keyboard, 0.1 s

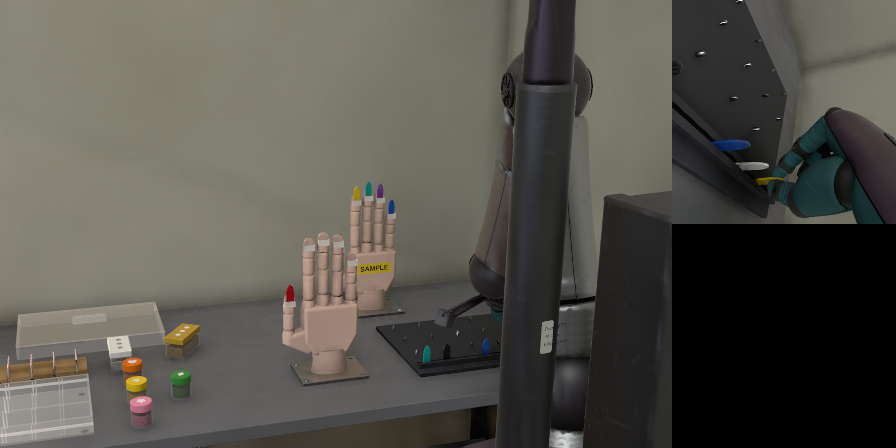R 315 572 1396, 54 81 22, -18 -14 97, 0, tips 15 39 125, 16 53 126, 6 44 74, -10 40 66, -21 39 60. Camera 616, 0 27 96, 100 -1 0

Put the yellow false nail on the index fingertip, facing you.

> a1 r12 thumb 0 1 0 index 1 -2 0 middle 0 0 -1 ring 0 0 -1 little 0 -1 -1
